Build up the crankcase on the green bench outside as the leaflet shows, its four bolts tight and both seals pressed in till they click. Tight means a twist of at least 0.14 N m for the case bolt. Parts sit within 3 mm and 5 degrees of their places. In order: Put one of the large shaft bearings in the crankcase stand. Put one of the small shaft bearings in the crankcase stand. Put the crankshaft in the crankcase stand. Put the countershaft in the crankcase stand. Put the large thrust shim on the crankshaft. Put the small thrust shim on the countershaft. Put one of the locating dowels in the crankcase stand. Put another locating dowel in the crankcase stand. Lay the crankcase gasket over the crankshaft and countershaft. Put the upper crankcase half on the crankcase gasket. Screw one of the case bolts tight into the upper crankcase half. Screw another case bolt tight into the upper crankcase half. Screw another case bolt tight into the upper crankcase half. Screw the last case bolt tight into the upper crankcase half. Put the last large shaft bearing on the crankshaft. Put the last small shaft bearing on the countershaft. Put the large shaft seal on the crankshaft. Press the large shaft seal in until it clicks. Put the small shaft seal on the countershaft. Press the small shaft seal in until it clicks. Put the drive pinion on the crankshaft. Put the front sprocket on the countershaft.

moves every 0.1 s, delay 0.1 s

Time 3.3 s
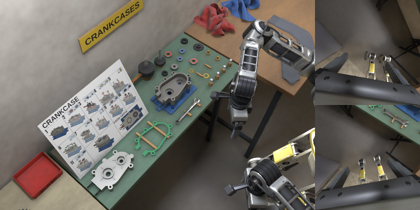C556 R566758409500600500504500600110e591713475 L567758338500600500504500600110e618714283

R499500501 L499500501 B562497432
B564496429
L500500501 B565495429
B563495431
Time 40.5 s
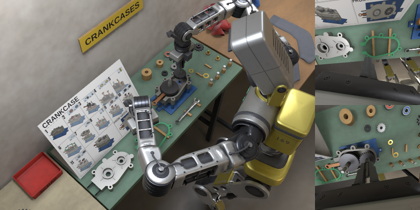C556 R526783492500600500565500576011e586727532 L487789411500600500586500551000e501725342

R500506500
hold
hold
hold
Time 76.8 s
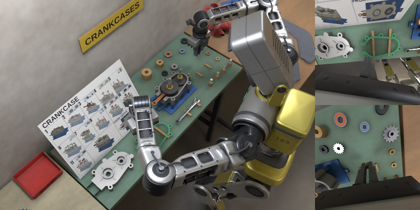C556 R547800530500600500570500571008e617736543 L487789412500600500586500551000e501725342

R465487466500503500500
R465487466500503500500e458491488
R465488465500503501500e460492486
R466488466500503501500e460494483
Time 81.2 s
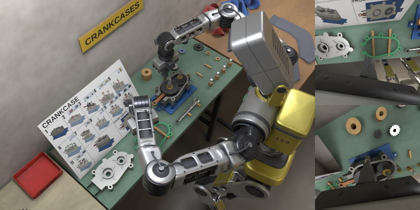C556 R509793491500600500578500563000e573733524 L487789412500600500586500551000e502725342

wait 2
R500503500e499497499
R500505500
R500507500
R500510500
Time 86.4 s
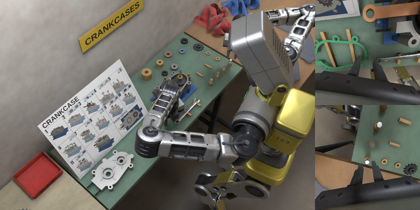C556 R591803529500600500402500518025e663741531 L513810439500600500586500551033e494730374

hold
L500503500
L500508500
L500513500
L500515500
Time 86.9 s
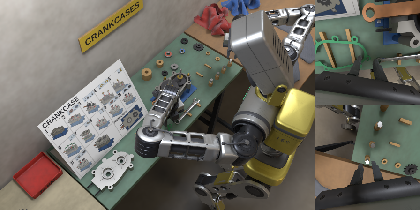C556 R592803529500600500402500518025e663741531 L513811439500600500586500551033e494731374

L500513500
L500509499
hold
L500501500
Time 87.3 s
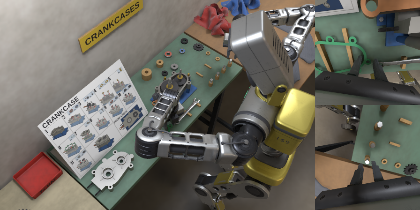C556 R591803529500600500402500518025e663741531 L513817439500600500586500551033e493734375

L500500500500500500494
hold
hold
hold
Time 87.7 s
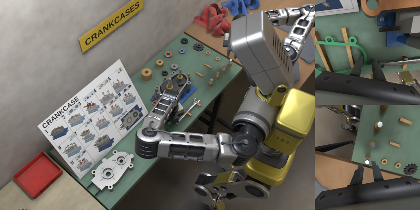C556 R591803529500600500402500518025e663741531 L513817439500600500586500551027e493734375

L500500500500500500496
hold
hold
hold
L500495500
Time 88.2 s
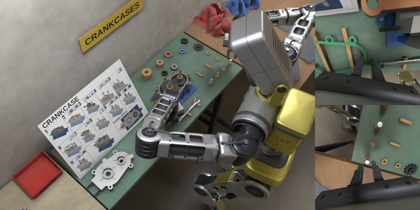C556 R591803529500600500402500518025e663741531 L513817439500600500586500551023e493734375

L500488500
L500476501
L501466502e503480497
L503459509e504476502
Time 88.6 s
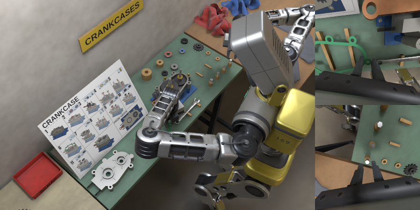C556 R591803529500600500402500518025e663741531 L513811439500600500586500551023e494731374

L507457517e505478511
L511460528e506481523
L514466536e508484534
L515470539e511486538
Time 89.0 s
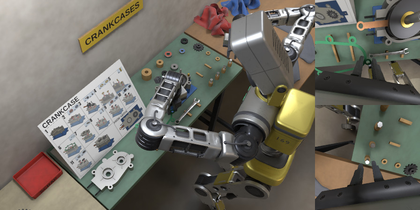C556 R591803529500600500402500518025e663741531 L516793446500600500586500551023e496721379

L516472540e514487540
L517476542
L517480545
L518486546
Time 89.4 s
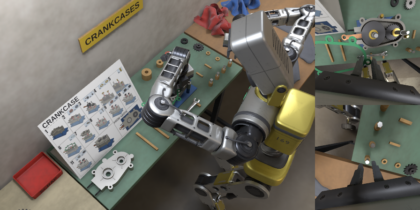C556 R591803529500600500402500518025e663741531 L523781464500600500586500551023e501716396

L519490547
L519495548e529502544
L518501547e531505542
L514514538
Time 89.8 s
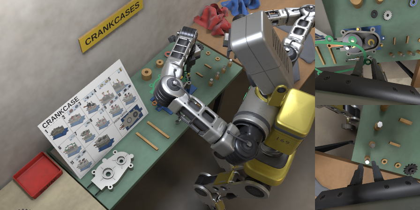C556 R591803529500600500402500518025e663741531 L531776485500600500586500551023e512716415

L509527526
L504535513
L501536505
L500528501
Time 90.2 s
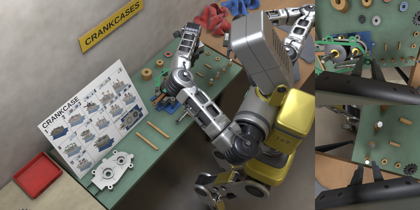C556 R591803529500600500402500518025e663741531 L535786497500600500586500551023e520724427

L500516500
L499507499
hold
hold
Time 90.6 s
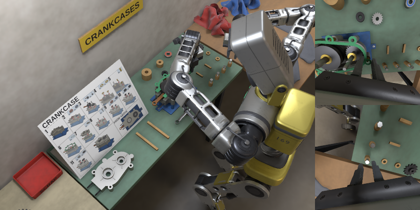C556 R591803529500600500402500518025e663741531 L535794497500600500586500551023e519728428

hold
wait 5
L501501500
L501502500500499500500
L501504500
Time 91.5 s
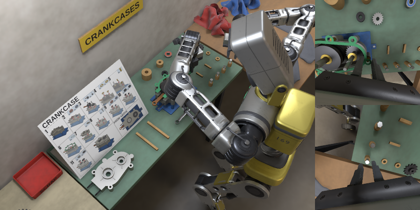C556 R591803529500600500402500518025e663741531 L535795497500600500586500551023e519728427

L500505500e501499500
L500506500
L500506500
L500506500
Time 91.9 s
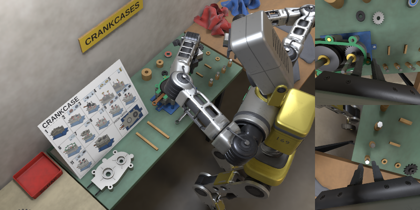C556 R591803529500600500402500518025e663741531 L535797497500600500585500552024e519729428

L500506500
hold
hold
hold
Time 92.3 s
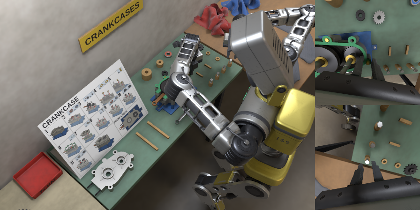C556 R591803529500600500402500518025e663741531 L535799497500600500585500552023e519730428

L501500500500500500510
hold
hold
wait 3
L499495500
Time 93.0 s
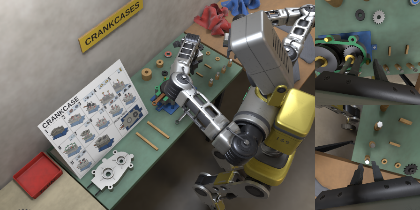C556 R591803529500600500402500518025e663741531 L536799497500600500585500552033e519730428

L499488500
L500476500
L500466500
L499458499500497500500e503477496
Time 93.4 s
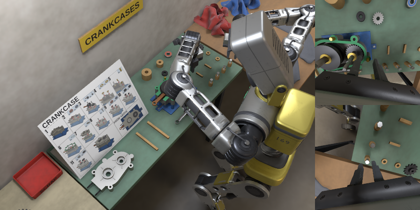C556 R591803529500600500402500518025e663741531 L535793497500600500585500552033e519727427

L496457495500493500500e501475493
L488469483500489500500e490479483
L479484471499486499540
L471494463500483499540
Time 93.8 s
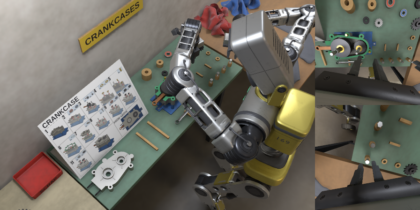C556 R592803529500600500402500518025e663741531 L533776494500600501580500560033e518717423

L469500459500481500540
L469502458499481500536e476493458
L469502458499482500500e480493458
L469503458500482500500e483495457
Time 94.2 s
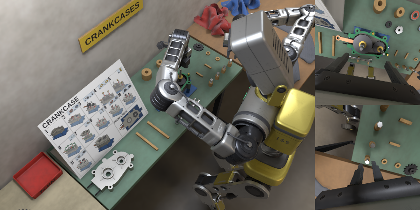C556 R591803529500600500402500518025e663741531 L520775476500600500561500579109e506714405

L469504458500482500500
L469506459499482500500
L469509459499481500500
L470512459500481500500e493504460
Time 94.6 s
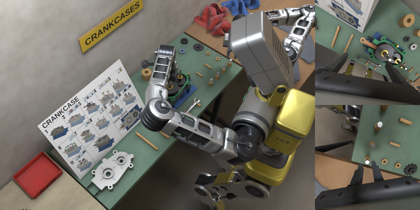C556 R591803529500600500402500518025e663741531 L507777458500600501537500593110e500713386

L470515460500482500500e495505461
L470515460499482500500e497507463
L470516460499481500500e499509464
L470516460500481500500e501509465
